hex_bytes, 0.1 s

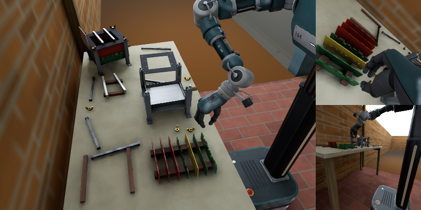R 165 666 600, -2 100 0, -98 -2 -19, 16, tips 15 30 124, 24 62 125, 6 60 125, -10 40 66, -21 39 60. Base. Camera 1594, -3 68 73, 100 4 0

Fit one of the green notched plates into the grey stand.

8E680F886800800800F0E7F475A84A81686482380D86C83180080D81A80080081A800800800
